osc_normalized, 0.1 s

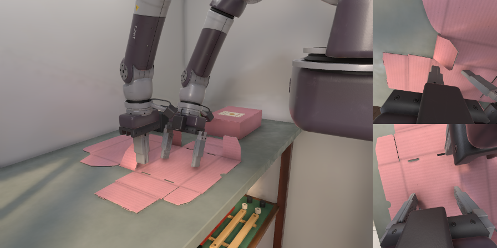R 453 -29 19, 0 34 -94, 100 -1 0, 94. L 505 64 40, 0 -1 -100, -1 -100 1, 0. Base. Camera 43 534 318, 54 -79 -28, -83 -56 -1

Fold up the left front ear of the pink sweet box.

[0.000, 0.000, 0.000, 0.000, 0.000, 0.000, -1.00, -0.089, 0.102, -0.002, 0.000, 0.000, 0.000, 1.00, 0.000, 0.000, 0.000]
